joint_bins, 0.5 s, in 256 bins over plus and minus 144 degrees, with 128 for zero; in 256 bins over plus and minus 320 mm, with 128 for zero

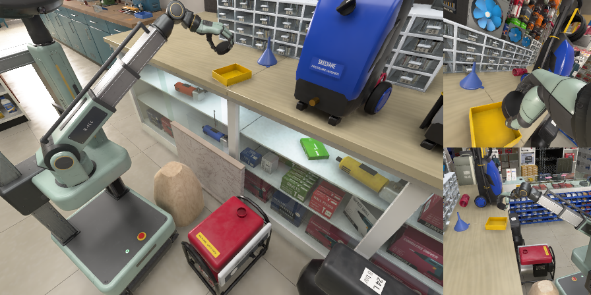R joints -71 123 141 154 -29 -72 47, 365 685 1114, 18 39 -90, 87 36 33, 59, tips 15 9 124, 21 83 125, 4 84 126, -13 80 121. Torso joints 368. Camera 948 -162 1437, -44 60 -67, 83 56 -4

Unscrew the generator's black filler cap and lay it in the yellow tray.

130 127 130 130 135 129 116 116 128 128 128 128 128 128 128 128 128 128 128 128 128
